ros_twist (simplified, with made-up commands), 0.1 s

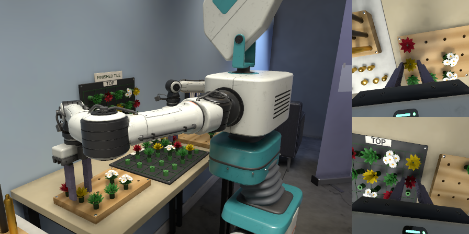R 468 -128 60, 0 0 -100, 10 -100 0, 38. L 388 443 58, 0 0 -100, 10 -100 0, 46. Base. Camera -281 837 489, 58 -77 -25, -80 -60 0

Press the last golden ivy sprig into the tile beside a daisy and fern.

right_twist: {linear: {x: 0.002, y: 0.000, z: -0.005}, angular: {x: 0.00, y: 0.00, z: 0.00}}
right_gripper: {position: 0.035}
left_twist: {linear: {x: 0.000, y: 0.000, z: 0.000}, angular: {x: 0.00, y: 0.00, z: 0.00}}
left_gripper: {position: 0.044}
cmd_vel: {linear: {x: 0.000, y: 0.000}, angular: {z: 0.00}}
